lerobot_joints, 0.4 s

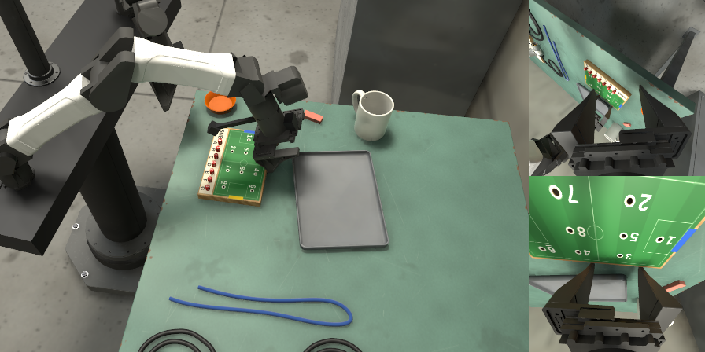R joints 24 59 51 48 97 18, 566 -86 822, 39 3 -92, -8 100 0, 75. L joints 53 9 124 8 98 83, 306 -58 900, 49 -41 -77, -38 69 -61, 75. Camera 704 -764 1714, -13 57 -81, 97 23 1
{"right_j1.pos": 23.8, "right_j2.pos": 59.2, "right_j3.pos": 51.5, "right_j4.pos": 47.5, "right_j5.pos": 97.3, "right_j6.pos": 17.7, "right_grip.pos": 100, "left_j1.pos": 52.9, "left_j2.pos": 9.1, "left_j3.pos": 124.2, "left_j4.pos": 7.8, "left_j5.pos": 97.9, "left_j6.pos": 83.2, "left_grip.pos": 100}

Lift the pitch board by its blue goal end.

{"right_j1.pos": 25.2, "right_j2.pos": 57.0, "right_j3.pos": 53.8, "right_j4.pos": 54.0, "right_j5.pos": 93.1, "right_j6.pos": 10.8, "right_grip.pos": 100, "left_j1.pos": 54.8, "left_j2.pos": 10.4, "left_j3.pos": 130.9, "left_j4.pos": -5.7, "left_j5.pos": 101.6, "left_j6.pos": 88.0, "left_grip.pos": 100}
